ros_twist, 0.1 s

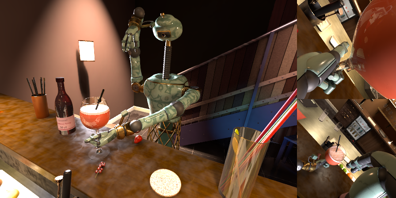R 313 -111 396, 0 0 -100, 100 0 0, 81, tips 13 -10 103, 18 89 104, 3 90 105. L 590 -153 79, 29 -94 18, -87 -18 46, 0, tips 53 -81 67, 19 -40 54, 4 -40 49. Camera 934 243 388, -88 -36 -31, -39 92 5

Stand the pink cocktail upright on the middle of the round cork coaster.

right_twist: {linear: {x: -0.007, y: 0.000, z: 0.002}, angular: {x: 0.00, y: 0.00, z: 0.00}}
right_gripper: {position: 0.081}
right_thumb: {thumb_x: 0.000, thumb_y: 0.000, thumb_z: 0.000}
right_index: {index_x: 0.000, index_y: 0.000, index_z: 0.000}
right_middle: {middle_x: 0.000, middle_y: 0.000, middle_z: 0.000}
left_twist: {linear: {x: -0.001, y: 0.023, z: 0.048}, angular: {x: 0.00, y: 0.00, z: 0.00}}
left_gripper: {position: 0.000}
left_thumb: {thumb_x: 0.000, thumb_y: 0.000, thumb_z: 0.000}
left_index: {index_x: -0.006, index_y: 0.004, index_z: -0.012}
left_middle: {middle_x: 0.000, middle_y: 0.001, middle_z: -0.009}
